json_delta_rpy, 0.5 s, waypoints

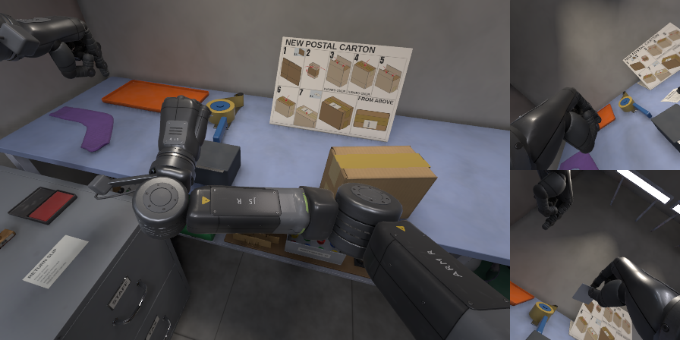R 583 74 1052, 90 -14 -41, 40 -6 91, 0, tips 15 44 124, 16 54 125, 7 45 63, -10 43 56, -22 41 51. L 648 237 1118, 45 -21 -87, -79 36 -50, 0, tips 21 -44 80, 17 -48 125, 6 -44 74, -10 -40 66, -22 -39 60. Base. Head -6 36. Camera 141 -7 1306, 73 -8 -68, -10 -99 1

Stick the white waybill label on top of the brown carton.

{"right": {"position": {"x": 0.1, "y": -0.7, "z": 0.0}, "thumb": {"thumb_x": 1.2, "thumb_y": 13.0, "thumb_z": -5.0}, "index": {"index_x": 2.9, "index_y": -13.7, "index_z": -5.8}, "middle": {"middle_x": 0.0, "middle_y": 0.0, "middle_z": -0.2}, "ring": {"ring_x": -0.1, "ring_y": 0.3, "ring_z": -0.2}, "little": {"little_x": 0.7, "little_y": -0.8, "little_z": 0.7}}, "left": {"position": {"x": 0.0, "y": -0.6, "z": 0.2}, "rotation": {"roll": -0.1, "pitch": 0.0, "yaw": 0.0}, "thumb": {"thumb_x": -0.1, "thumb_y": 0.1, "thumb_z": -0.1}, "index": {"index_x": -0.2, "index_y": 0.0, "index_z": 0.3}, "middle": {"middle_x": 0.0, "middle_y": 0.0, "middle_z": -0.1}, "ring": {"ring_x": -0.2, "ring_y": 0.1, "ring_z": 0.6}, "little": {"little_x": 0.1, "little_y": 0.0, "little_z": -0.1}}, "base": {"forward": -8.8, "left": -57.6, "turn_left": -0.1}}
